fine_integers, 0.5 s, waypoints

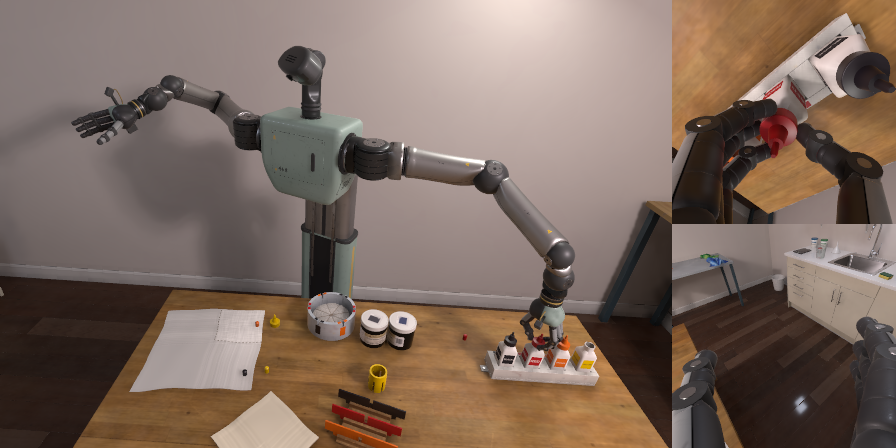R 436 -557 609, 92 -22 -34, -22 -97 3, 126, tips 0 -75 145, 23 74 147, 0 74 147, -23 74 147. L 80 828 140, -1 4 -100, -30 -95 -4, 29, tips 0 19 143, 23 -15 144, 0 -27 147, -23 -14 144. Base. Camera 1171 663 1007, -78 -39 -49, -46 88 5
43600,-55672,60933,24369,-2465,17127,12610,0,-7530,14509,2303,7364,14674,0,7364,14674,-2303,7364,14674,8050,82769,13961,-30639,4765,207,2851,0,1907,14327,2303,-1544,14437,0,-2714,14703,-2303,-1352,14352,0,0,0

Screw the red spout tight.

43584,-55696,60926,24396,-2483,17116,12610,0,-7528,14510,2303,7360,14675,0,7360,14675,-2303,7360,14675,8019,82833,13824,-28508,12151,48,1361,0,496,13805,2303,-1109,14297,0,-705,14201,-2303,-1233,14318,3,-1,2
